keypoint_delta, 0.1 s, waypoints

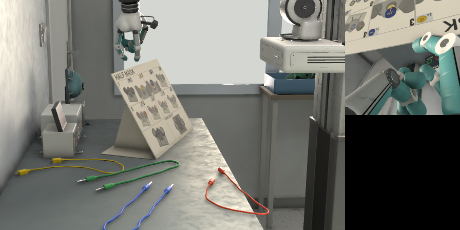R -129 220 1918, 5 97 24, -100 5 2, 29, tips 0 30 95, 33 -11 147, 20 28 147, 1 2 127, 17 5 110. Base. Camera 515, 0 22 98, 100 -1 0

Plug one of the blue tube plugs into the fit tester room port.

R497507496513498498504503498t500497506i499501500m500500500r502493491l504502493 B500500500
